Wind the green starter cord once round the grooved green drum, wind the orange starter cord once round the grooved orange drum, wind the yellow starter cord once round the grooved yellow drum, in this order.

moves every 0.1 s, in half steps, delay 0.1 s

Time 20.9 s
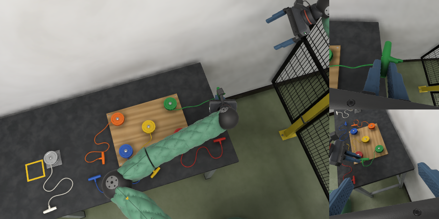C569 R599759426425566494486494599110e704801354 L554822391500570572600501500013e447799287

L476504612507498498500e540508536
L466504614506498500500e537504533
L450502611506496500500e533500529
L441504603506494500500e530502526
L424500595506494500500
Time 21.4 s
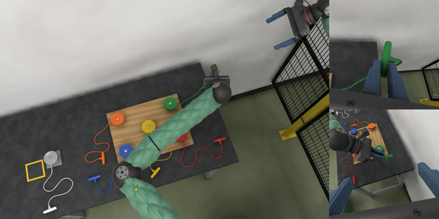C569 R599759426425566494486494599110e704801354 L549825421499567574600500501013e455800295

L411494579506494500500
L392486559506492500500
L379482537503490500500
L373484514501486501500e476494479
L372488499500478500500e476492479
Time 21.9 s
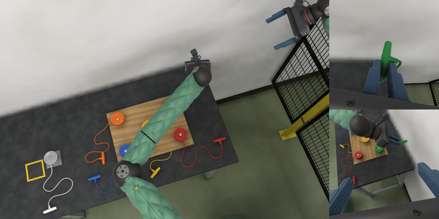C569 R599759426425566494486494599110e704801354 L526824440495565576600500507013e455798295

L383496490499470499500e485498487
L394502487497464500500e496502496
L407506485497460500500
R500496497 L417506482496458499500
L425506479496460499500
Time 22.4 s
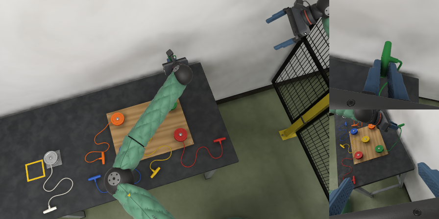C569 R599759425425566494486494599110e704801354 L498824439475566571594500533013e448796289

L425504476496460499500
L425506474497460497500
R498496496 L423508469496458496500
L414512464496460496500
L403514459497462497500e497504497
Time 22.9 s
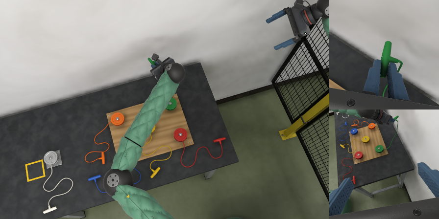C569 R599758425425566494486494599110e704801354 L478826433454569556577500564013e447797288

L394522454497468497500
L392528453497476497500
L398546455499486499500
L408562462500492500500
L418580475
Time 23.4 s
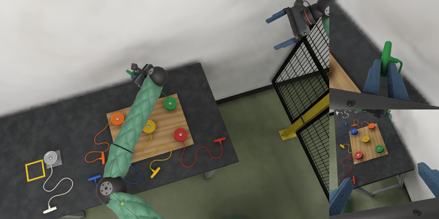C569 R599758425425566494486494599110e704801354 L452834423444572541559500581013e440799280

L427590486
L435598496
L440598498500498500500
R503496497 L452596500e524538516
L464592498e527538521
